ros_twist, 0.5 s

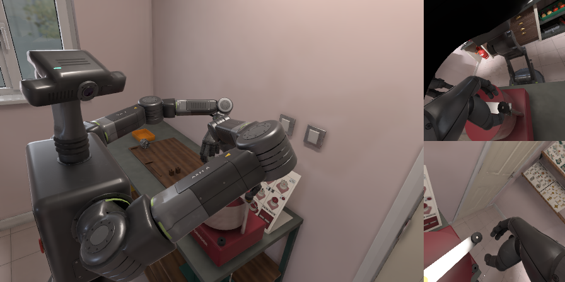R 456 -117 332, -1 1 -100, 37 -93 -1, 41, tips 15 19 124, 23 74 125, 6 74 125, -10 40 66, -22 39 59. L 490 134 321, -1 0 -100, 86 52 -1, 41, tips 15 -19 124, 24 -75 126, 7 -75 125, -10 -40 66, -22 -39 60. Base. Camera -61 -550 812, 58 70 -43, 79 -60 8

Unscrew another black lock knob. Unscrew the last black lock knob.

right_twist: {linear: {x: 0.062, y: 0.001, z: -0.028}, angular: {x: -0.01, y: -0.01, z: -0.68}}
right_gripper: {position: 0.040}
right_thumb: {thumb_x: 0.000, thumb_y: 0.000, thumb_z: 0.000}
right_index: {index_x: 0.000, index_y: 0.000, index_z: 0.000}
right_middle: {middle_x: 0.000, middle_y: 0.000, middle_z: 0.000}
right_ring: {ring_x: 0.000, ring_y: 0.000, ring_z: 0.000}
right_little: {little_x: 0.000, little_y: 0.000, little_z: 0.000}
left_twist: {linear: {x: 0.000, y: 0.001, z: -0.002}, angular: {x: 0.00, y: 0.00, z: 0.00}}
left_gripper: {position: 0.041}
left_thumb: {thumb_x: 0.000, thumb_y: 0.000, thumb_z: 0.000}
left_index: {index_x: 0.000, index_y: 0.000, index_z: 0.000}
left_middle: {middle_x: 0.000, middle_y: 0.000, middle_z: 0.000}
left_ring: {ring_x: 0.000, ring_y: 0.000, ring_z: 0.000}
left_little: {little_x: 0.000, little_y: 0.000, little_z: 0.000}
cmd_vel: {linear: {x: 0.000, y: 0.000}, angular: {z: 0.000}}
